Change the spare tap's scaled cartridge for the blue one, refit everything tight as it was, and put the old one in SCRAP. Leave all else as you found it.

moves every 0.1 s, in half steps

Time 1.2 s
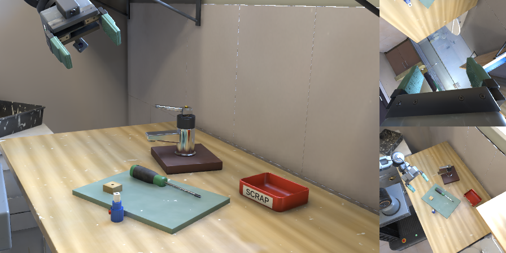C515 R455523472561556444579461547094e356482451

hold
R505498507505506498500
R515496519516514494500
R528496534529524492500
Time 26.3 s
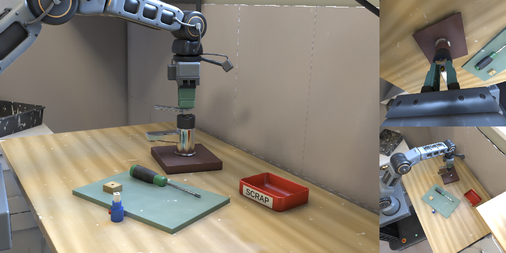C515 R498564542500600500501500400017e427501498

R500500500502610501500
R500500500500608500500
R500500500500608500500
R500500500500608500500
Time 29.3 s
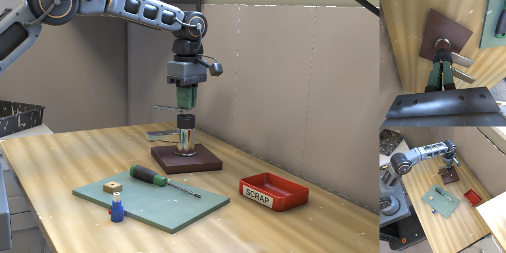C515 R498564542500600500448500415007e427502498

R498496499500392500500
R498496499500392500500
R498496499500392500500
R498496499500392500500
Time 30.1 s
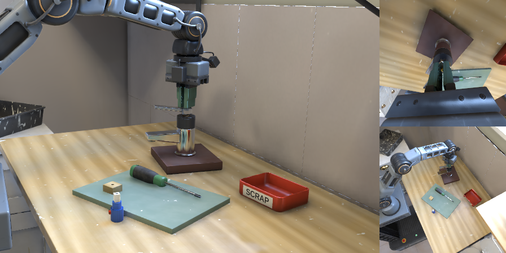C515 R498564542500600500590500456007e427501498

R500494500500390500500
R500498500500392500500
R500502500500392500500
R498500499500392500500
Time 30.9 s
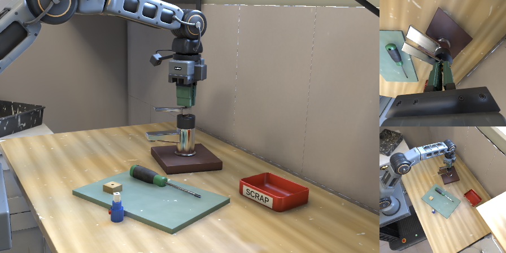C515 R498563542500600500544500590007e427501498

R500500500500392500500
R500498500500398500500
R500498500500438500500
R500500500501480498500
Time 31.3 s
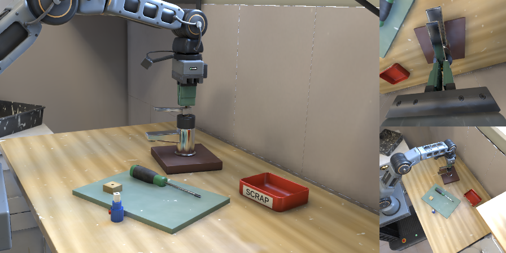C515 R498563542499600500468500595007e427501498

hold
R500500500500500500500
R500498500
R500488500
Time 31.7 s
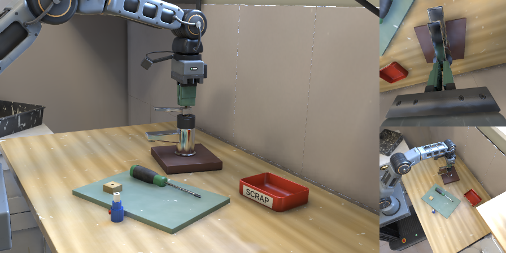C515 R498563542500600500467500594007e427501498

R498476499
R496474494
R489480481500504500500
R473490458500508500500
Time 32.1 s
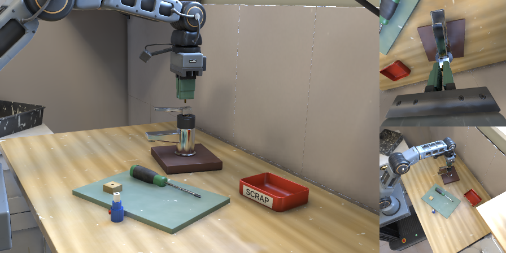C515 R497558540500600500468500595007e425499496

R459496438500512500500
R448498419500516500500
R443498410499518502500
R440498409499520502500
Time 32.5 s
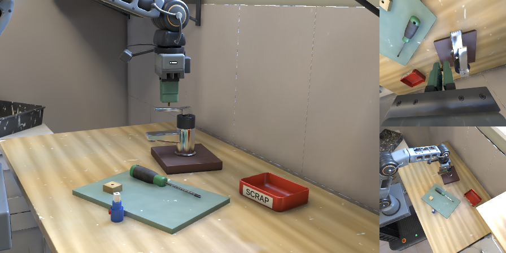C515 R486558524500600501479499598007e413487485

R440498409499520502500
R439500406497518501500
R439504406497520501500
R440512409500520500500
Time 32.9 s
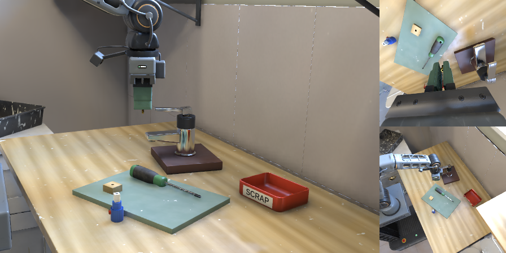C515 R472558503500600500494500600007e398479475

R443520410500522500500
R449540418499524502500
R457562433497524501500
R475582459497522501500
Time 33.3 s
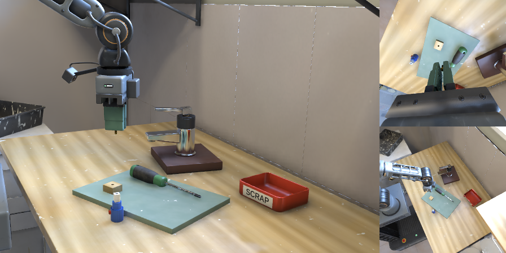C515 R461567486500600500512500599007e387477469

R490592484500518500500
R499578497500514500500
R500552500500510500500
R500526500
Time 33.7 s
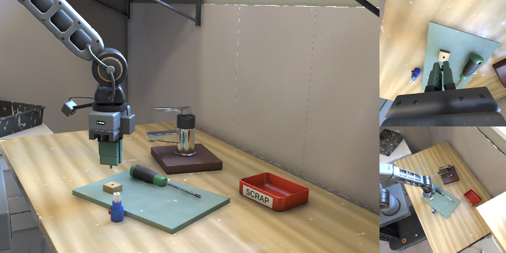C515 R459583484500600500523500597007e396479471

R500508500
hold
hold
R502500501500520500500
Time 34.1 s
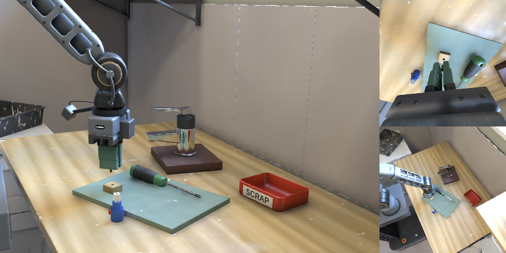C515 R459585484500600500523500597007e397479471

R501502503500544500500
R501504503500566500500
R501506503500584500500
R503508504500594500500
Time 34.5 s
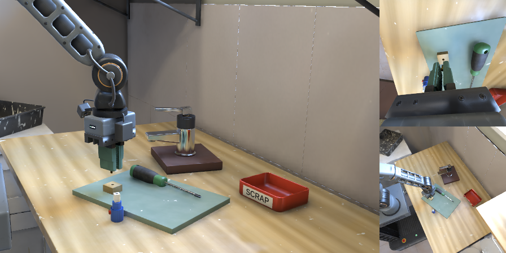C515 R460585484500600500566500575007e397479471

R503508504500596500500
R503506504500596500500
R501506503500596500500
R501508503500594500500
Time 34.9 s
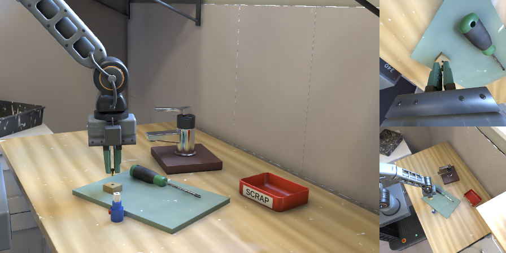C515 R460587485501600500599499511007e399479472

R501508503502590501500
R501504503502570501500
R502502501500548500500
R502502501500524500500
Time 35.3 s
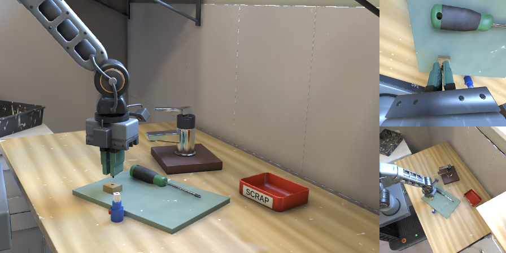C515 R460588486500600500593500462007e400480472

R500500500500508500500
R500500500
hold
hold
R499502497
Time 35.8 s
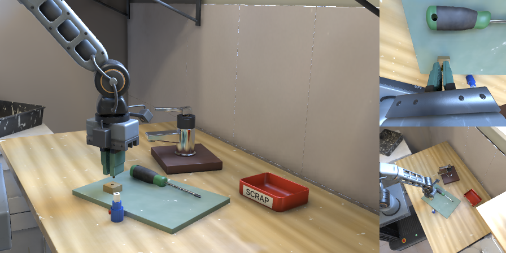C515 R461588486500600500590500455007e400480472

R496506494
R497508492
R498510495
R499510497
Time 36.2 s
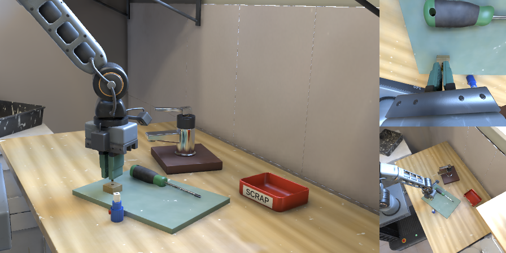C515 R460590484500600500590500455007e401480472

R499506497
R500504500
hold
R501502503
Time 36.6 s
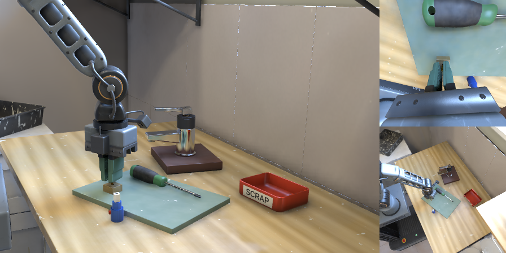C515 R460591484500600500590500455007e402480472

R502502501
R502504501
R500504500
R498504499
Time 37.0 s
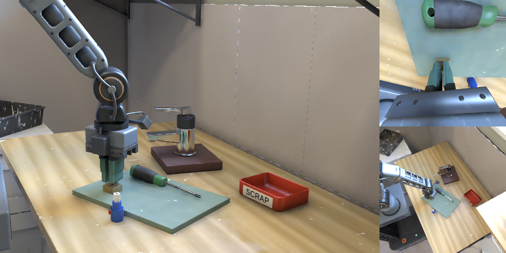C515 R460592484500600500590500456007e403481472

R498508499
R500510500
R500512500
R500510500
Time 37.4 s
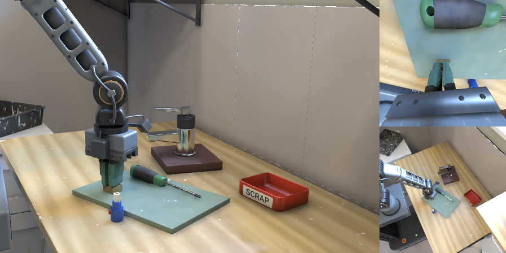C515 R460594484500600500590500456007e404481473

hold
R500500500
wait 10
R500500500500500500510
hold
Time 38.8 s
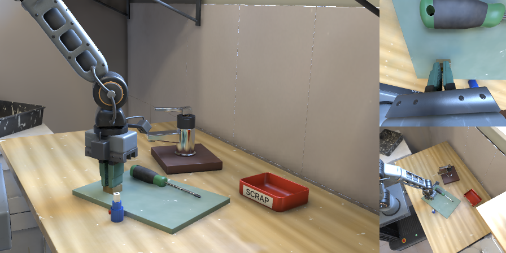C515 R460594484500600500590500456007e404481473

hold
hold
hold
hold
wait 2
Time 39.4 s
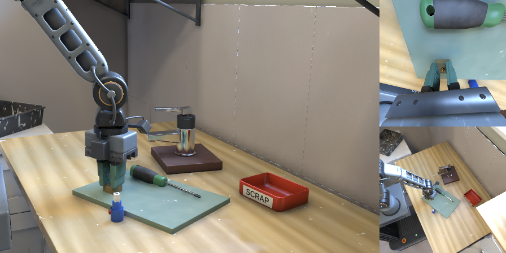C515 R460594484500600500590500456017e404481473

R500478500500502500522
R500452500500506500500
R500424500501512498500
R505406503501520498500
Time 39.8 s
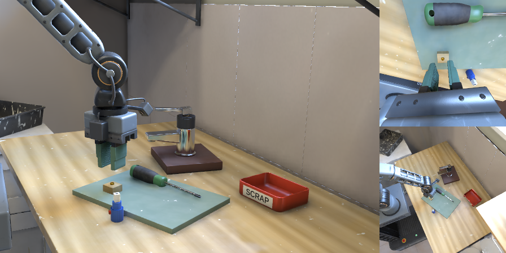C515 R460581484501600501586499449027e396479471

R511398514501526498500
R521402530502530496500
R540422555502532496500
R554448577504532497500
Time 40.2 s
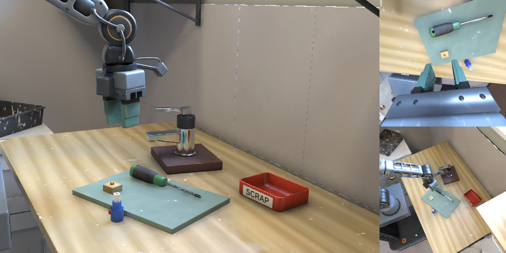C515 R465563491504600501574498433039e389477470

R563470590504532497500
R566484594504530497500
R565494596504528497500
R567500597504526497500
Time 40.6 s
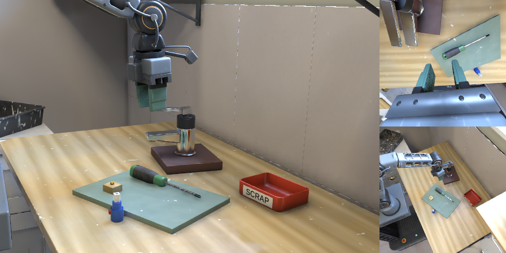C515 R481559514506600502555498417039e402481478

R567502597504526497500
R567504597504526497500
R566504594504524497500
R561504589504524497500
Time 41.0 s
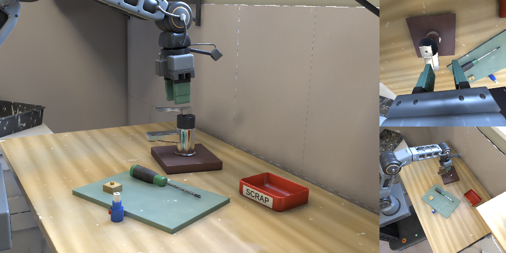C515 R495559534508600502538499408039e417491490

R548506570504518497500
R533506547504512497500
R517502524
R507500508501502498500
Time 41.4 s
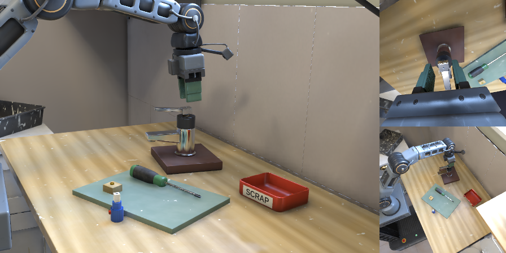C515 R501560543510599503530500405039e425499497

hold
hold
R502516501
R503532499500502500500
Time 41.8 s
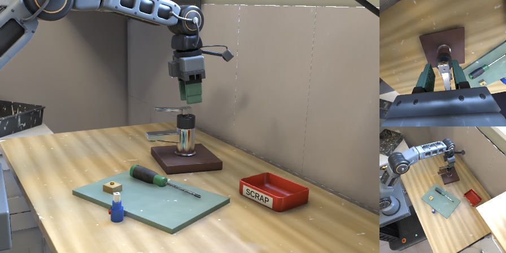C515 R501561543510599503530500405039e425499497

R503536499
R502530501
R500518500
hold
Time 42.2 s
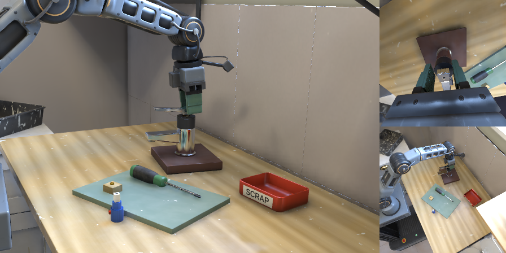C515 R502567543510599503529500404039e426501498

hold
R500500500500500500476
hold
hold
hold
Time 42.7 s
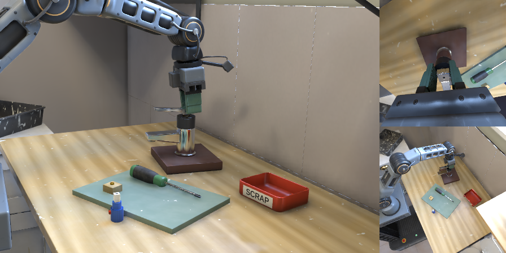C515 R502567543510599503529500404029e426501498

hold
hold
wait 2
R500490500
R500480500
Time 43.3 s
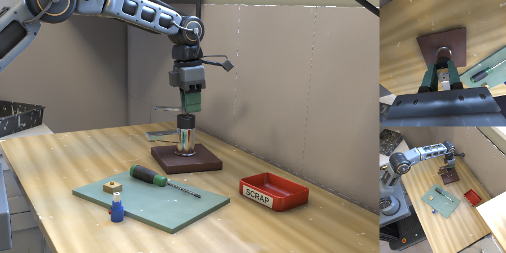C515 R502566543510599503529500404024e426501498

R500474500
R500470500
R500466500
R500464500
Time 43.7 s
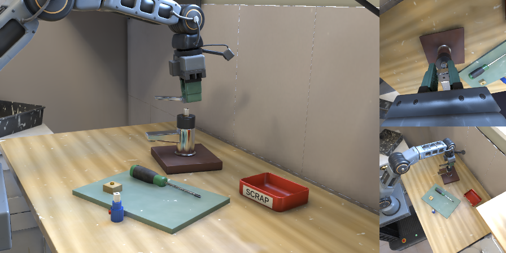C515 R502559543510599503529500404024e425500497

R500478500
R500492500
hold
hold
R478500500501496498500
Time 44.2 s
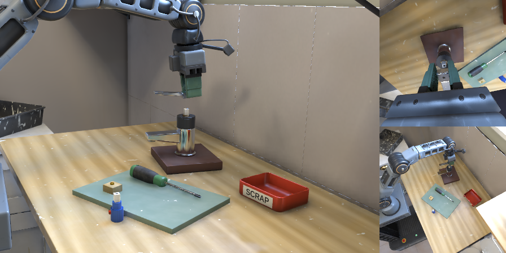C515 R502557543510599503529500404024e425499497

R454500504504492497500
R426496506504486495500
R407496508504482495500
R396496508505480494500
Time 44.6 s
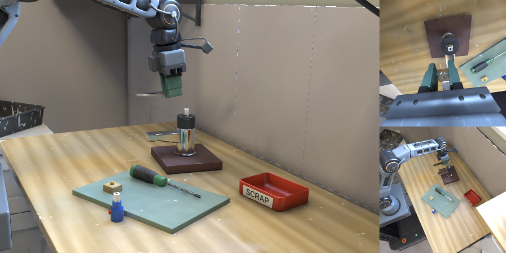C515 R487557545513599507539501408024e413489493

R394500509507480495500
R397512510507478495500
R402526510506476492500
R416552508505476489500
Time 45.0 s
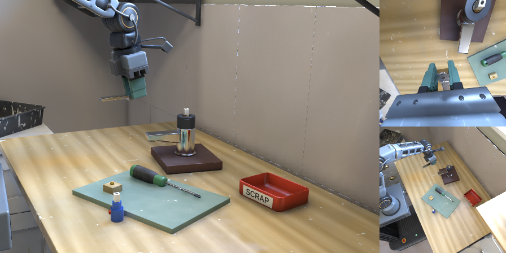C515 R467559547517598514552503415024e397481485

R437574505505476489500
R467592504506476492500
R488600503506480492500
R497596501503484493500
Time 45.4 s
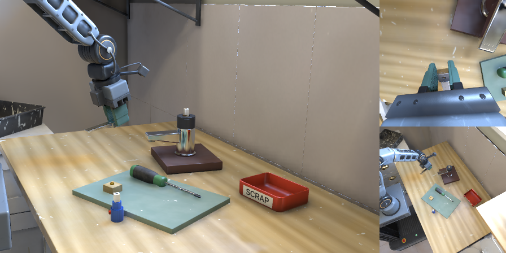C515 R455579549522595523568502427024e397482487

R500586500503486493500
R503570499503490495500
R501556498
R500538500
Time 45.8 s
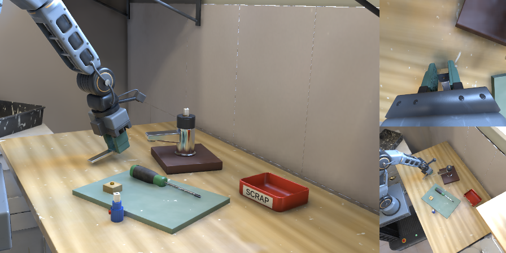C515 R455594549524594526573500432024e404486494

R500524500500500500516
R500514500
hold
hold
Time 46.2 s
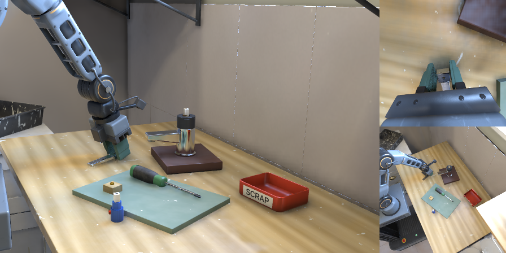C515 R455599549523594525573500432034e405487496

hold
hold
hold
hold
R500476500
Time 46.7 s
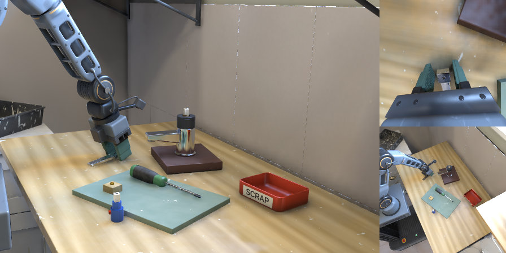C515 R455599549524594526573500432040e405487496

R500452500500502500524
R500432500502504496500
R502420501503506495500
R505402498505510494500
